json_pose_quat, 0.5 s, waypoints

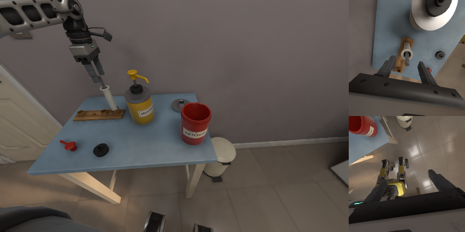R 231 -219 375, 0 0 -100, 6 -100 0, 110. L 511 424 227, 0 0 -100, -93 -36 0, 62. Base. Camera 120 17 444, 70 15 -70, 21 -98 0
{"right": {"position": [0.231, -0.219, 0.375], "rotation": [0.000, -0.999, -0.032, 0.001], "gripper": 0.110}, "left": {"position": [0.511, 0.424, 0.227], "rotation": [0.001, 0.824, -0.567, -0.001], "gripper": 0.062}, "base": [0.000, 0.000, 0.000]}

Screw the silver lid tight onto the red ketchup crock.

{"left": {"position": [0.529, 0.402, 0.290], "rotation": [0.001, 0.930, -0.369, 0.000]}}
